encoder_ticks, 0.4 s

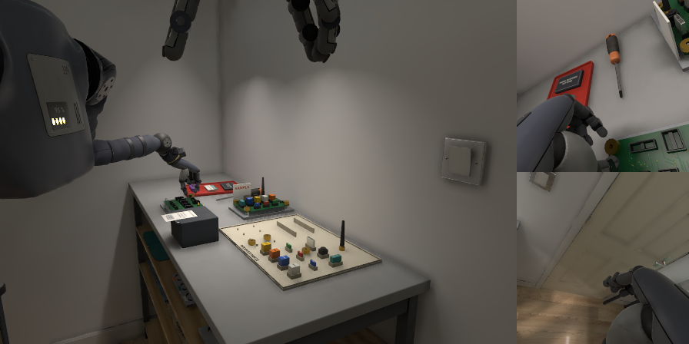R joints 118 73 -77 131 91 -95 58, 399 -270 454, 0 0 -100, 100 0 0, 96, tips 15 -12 123, 21 106 124, 4 106 125, -13 107 122, -28 104 102. L joints -36 39 59 81 55 -55 -9, 212 747 54, 0 0 -100, -75 -67 0, 15, tips 15 -26 124, 15 -69 125, 6 -43 73, -10 -40 65, -21 -39 59. Torso joints 818. Base. Camera 390 -574 414, 6 97 -21, 100 -6 0
3395,2882,1171,3542,3087,965,2706,96,15,-12,123,21,106,124,4,106,125,-13,107,122,-28,104,102,1639,2486,2717,2973,2676,1421,1945,15,15,-26,124,15,-69,125,6,-43,73,-10,-40,65,-21,-39,59,818,0,0,2048

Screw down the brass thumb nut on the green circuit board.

3394,2883,1170,3544,3085,967,2707,96,15,-12,123,21,106,124,4,106,125,-13,107,122,-28,104,102,1805,2424,2671,3057,2191,1217,2533,15,15,-26,124,15,-68,125,6,-43,74,-10,-40,66,-21,-39,59,820,0,0,2048
